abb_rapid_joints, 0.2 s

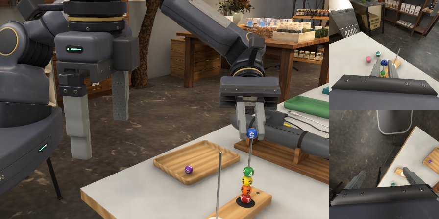R joints -15 20 -3 98 -20 68 21, 444 -179 240, 0 0 -100, 0 100 0, 110. L joints -6 59 -15 64 59 67 64, 634 28 166, 9 -86 -51, -99 -10 -1, 19. Torso joints 523. Camera 605 -528 396, -22 92 -33, 97 23 0
T_ROB_R: MoveAbsJ [-15.0,20.0,-2.8,98.1,-20.2,67.6,21.0], vmax, fine, tool0;
T_ROB_R: g_MoveTo 110.0;
T_ROB_L: MoveAbsJ [-6.2,59.0,-15.3,64.0,59.0,67.3,63.6], vmax, fine, tool0;
T_ROB_L: g_MoveTo 19.3;
Set_torso [523.5];

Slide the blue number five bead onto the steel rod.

T_ROB_L: MoveAbsJ [-5.5,60.2,-14.9,64.1,59.2,66.7,62.3], vmax, fine, tool0;
T_ROB_L: g_MoveTo 15.4;
